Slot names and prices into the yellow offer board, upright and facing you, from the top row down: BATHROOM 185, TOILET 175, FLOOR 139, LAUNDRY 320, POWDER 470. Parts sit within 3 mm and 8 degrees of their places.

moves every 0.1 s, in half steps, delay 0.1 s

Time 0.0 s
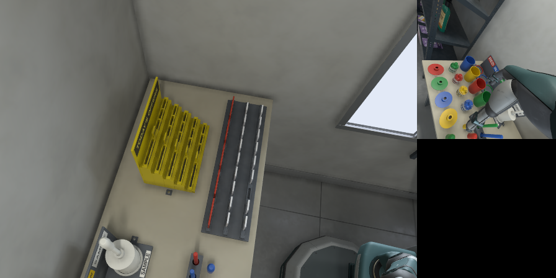C563 R520720217500600500406500465096t515488623i521606624m504606625e618713257

hold
B500500497
B500500489
B500500477
R499500503 B500500464
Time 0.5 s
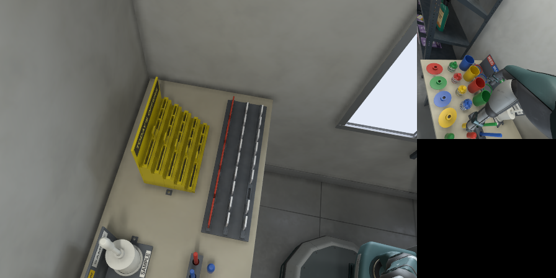C563 R520720219500600500406500467096t515488623i521606624m504606625e618713258

B500500453
R499500503 B500500444
B500500436
B500500429
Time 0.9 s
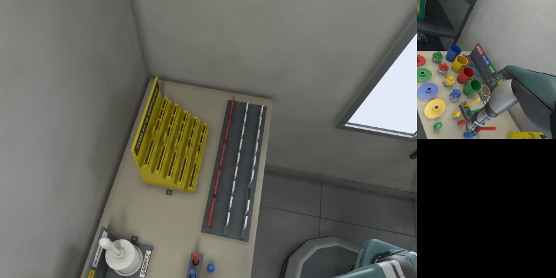C563 R514720242500600500402500480096t515488623i521606624m504606625e617713265

R501500502 B500500422
B500500419
B500500417
B500500416
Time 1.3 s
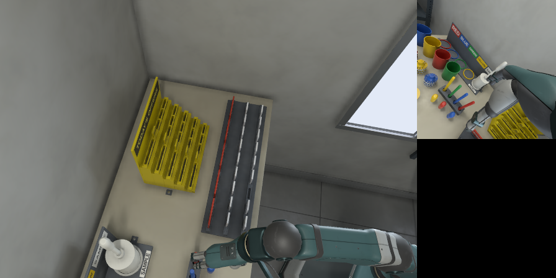C563 R512721280500600500400500502096t515488623i521606624m504606625e617713279

B500500417
B500500420
B500500426
B500500432
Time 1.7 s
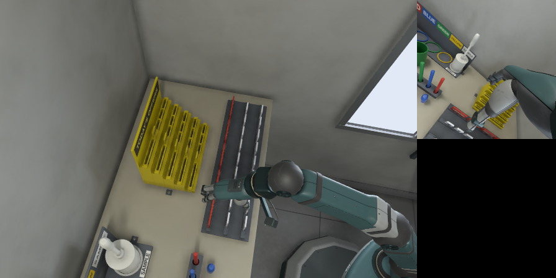C563 R518721318500600500403500525096t515488623i521606624m504606625e621713293

B500500440
B500500449
B500500459
R500500500 B500500470
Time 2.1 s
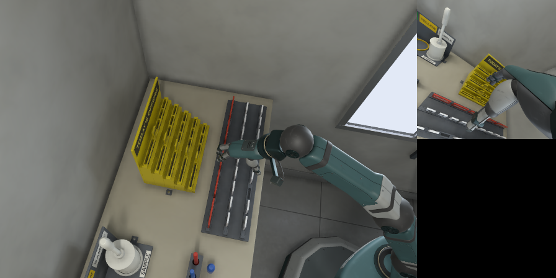C563 R528721344500600500409500541096t515488623i521606624m504606625e626713303

R499500498 B500500482
B501500492
R499498498 B509500493
B521500487
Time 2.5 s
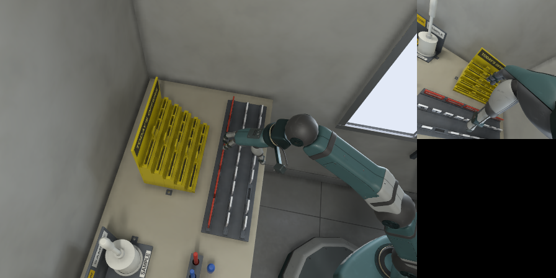C563 R532720351500600500411500545096t515488623i521606624m504606625e628713307

B535499478
B546499470
R501502502 B556498464
R501502502 B562498459
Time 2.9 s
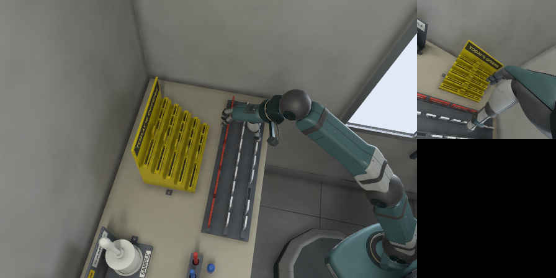C563 R530720374500600500414500551096t515488623i521606624m504606625e624713321

B566497456
B568497456
B566497458
B560498462
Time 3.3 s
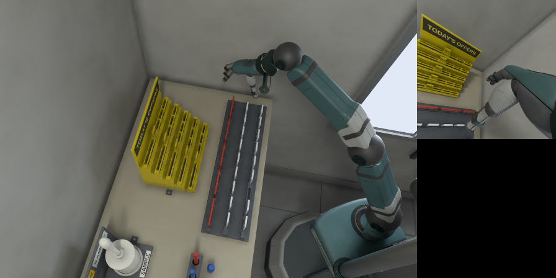C563 R533721417500600500421500561096t515488623i521606624m504606625e619713351

B552498467
B542499473
B531499481
B517500489
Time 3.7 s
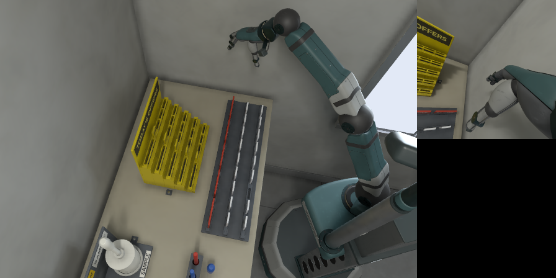C563 R537721448500600500427500568096t515488623i521606624m504606625e617713376

R500496496
hold
R501498497
hold
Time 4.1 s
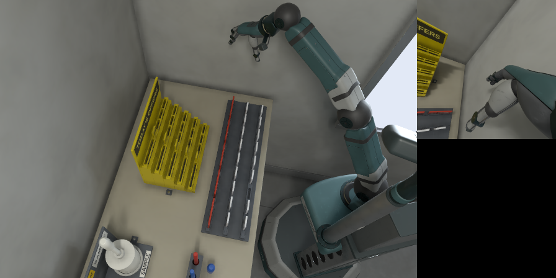C563 R538720451500600500428500569096t515488623i521606624m504606625e617713381

hold
hold
hold
R500494500e500494500
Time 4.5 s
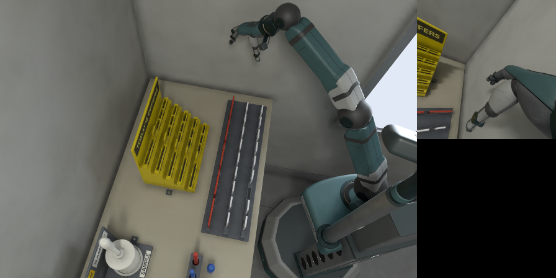C563 R538720451500600500428500569096t515488623i521606624m504606625e617713381

R500486500e500486500
R500474500e500474500
R500466500e500464500
R500456500e498460501
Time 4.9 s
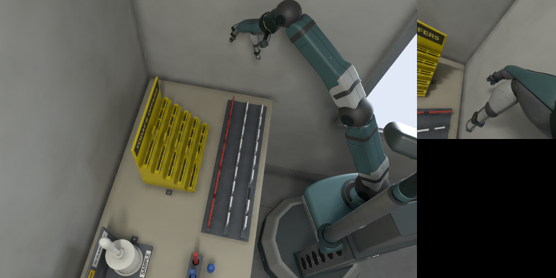C563 R538717451500600500428500569096t515488623i521606624m504606625e617711381

R500446500e492464506
R501444502e491464509
R501450502e497458504
R502456499e502454499
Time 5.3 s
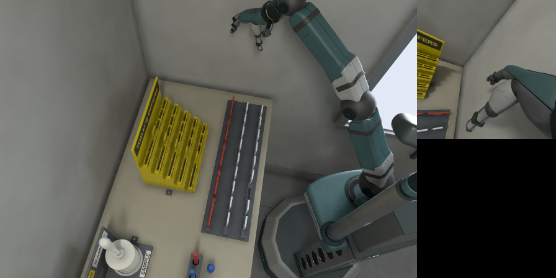C563 R538706452500600500428500569096t515488623i521606624m504606625e616703382

R500456500e500456500
R500456500e500456500
R500458500e502454499
R500456500e500456500
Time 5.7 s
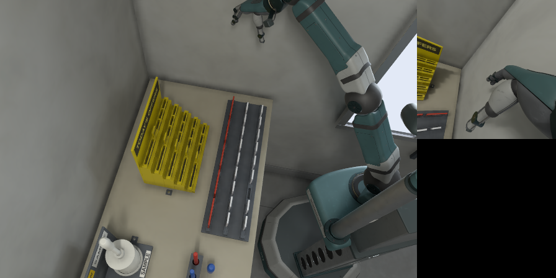C563 R538697451500600500428500569096t515488623i521606624m504606625e616694382

R500454500e498458501
R500456500e500456500
R500456500e500456500
R500454500e500456500
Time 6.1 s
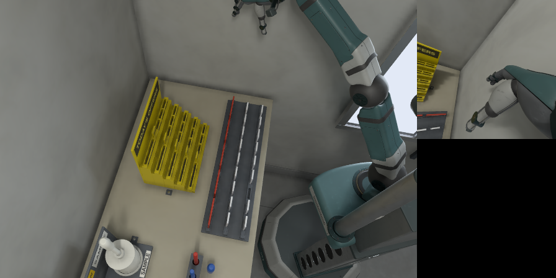C563 R538688451500600500428500569096t515488623i521606624m504606625e616685382

R500456500e500454500
R500456500e502454499
R502454499e500456500
R502456499e500456500
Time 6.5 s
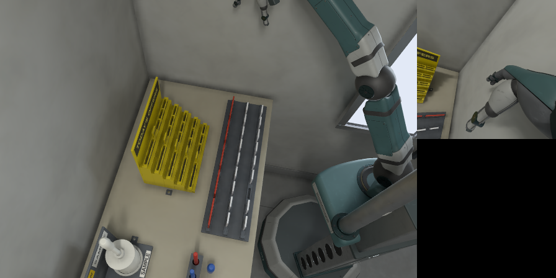C563 R538679451500600500428500569096t515488623i521606624m504606625e616676382

R500458500e502456499
R500458500e502454499
R500456500e500456500
R501460502e504454498
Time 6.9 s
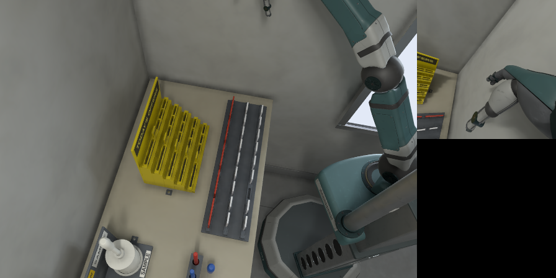C563 R538670451500600500428500569096t515488623i521606624m504606625e616667382

R501468502e510448493
R500478500e509456491
R502486499e504476495
hold
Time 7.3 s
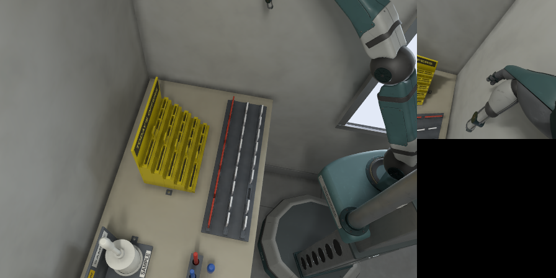C563 R538664451500600500428500569096t515488623i521606624m504606625e617657381

hold
R500498500
hold
hold
R500500500m500497500
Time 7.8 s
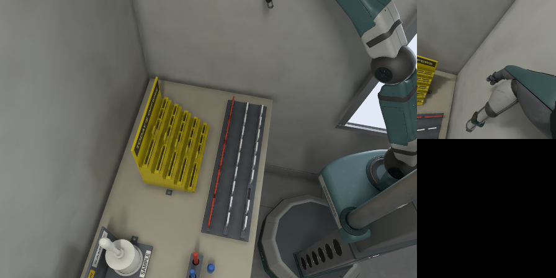C563 R538664451500600500428500569096t515488623i521606624m504606625e617657381

Ri498500500m500480498
Ri496500500m500453483
Ri495500500m502445459
Rm502462455
Ri498500500m502486469
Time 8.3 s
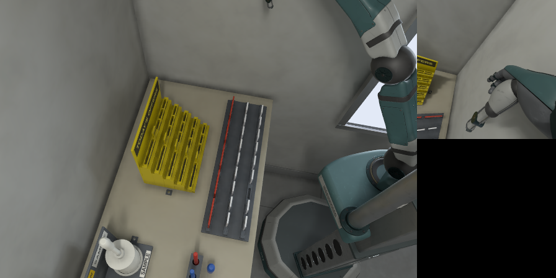C563 R538664451500600500428500569079t515488623i517606624m504558606e617657381

hold
Rm500500496
Rt500502501i500498501
R499506494502496499500t500512501i500489501
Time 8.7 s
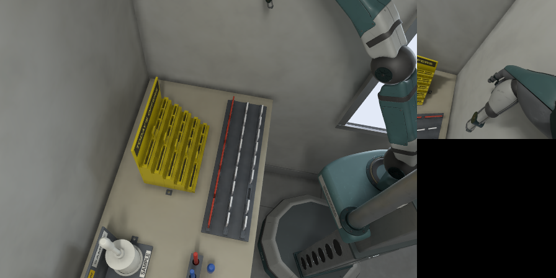C563 R538664451500600500428500569072t515488623i516605624m506544575e617657381

R499516485504490498500i500489501
R499534469508480494500t500512501i500487500
R499554451514468488500t500507499i500487500
R497572436518458486500t500506499i500487500
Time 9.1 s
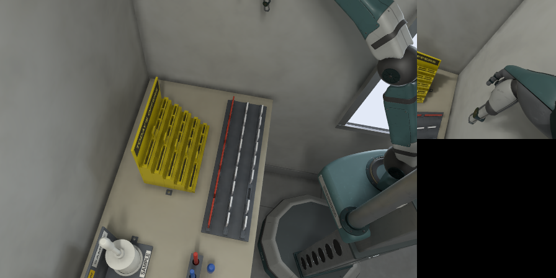C563 R538667449502600503423500564053t515501626i516592625m506544575e621653377

R495582428521452484500t500509499i500487500
R498586424523450483500t500511500i500488500
R500588423523450483500t500511500i500488500
R503590421523450483500t500511500i500489500
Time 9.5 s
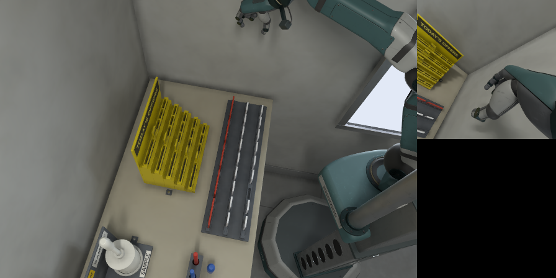C563 R538683436510598520407502536034t515511624i516575625m506544575e630646365

R506590422523448483500t500509500i500495500
R507590424524448485500t500510500i499496500
R509592423524448485500t500501500i499499500
R511592424524448485500t500503499i500493499m500500498
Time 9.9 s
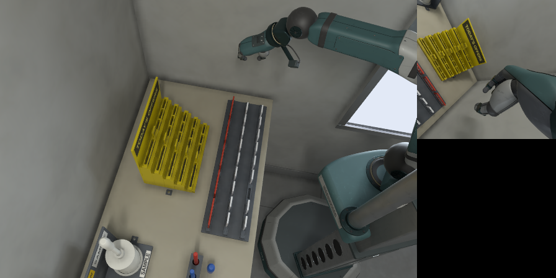C563 R539701421509591540400510502017t515523625i516566625m506544575e638642357

R514592424525448487500t500505500i500499500m500500499
R518592427525448487500t500505500
R520592428526448489500t500504500m500500501
R521594430526448489500t500501500
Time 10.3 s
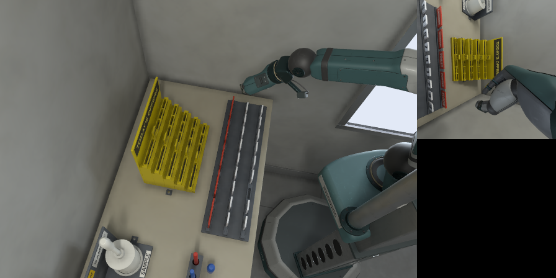C563 R542720407500581558408522469011t515527624i515564625m506544573e642641352

R524594430527448490500t500501500
R525594432527448490500
R528592433527448490500
R527586440527452490500
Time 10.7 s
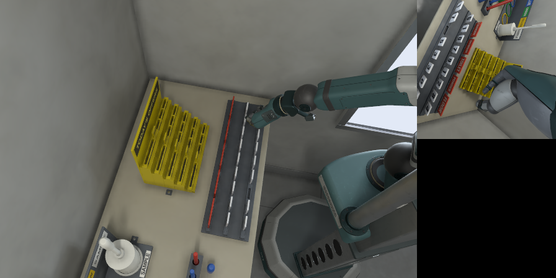C563 R546739394482569570426537444010t515529624i515564625m506544574e644641350

R526578447523456492500
R522564456520464494500
R519550463516472496500
R514534475510480497500
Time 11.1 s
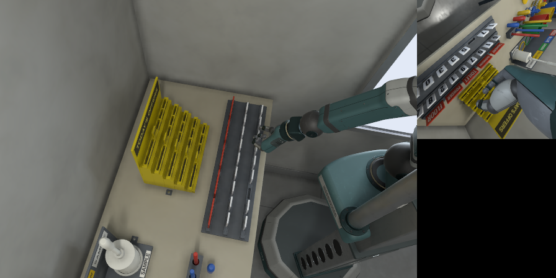C563 R551755384463558572448552432010t515529624i515564625m506544574e640641350

R508522485506488499500
R504514491504494498500
R500508496502496499500
R499504498
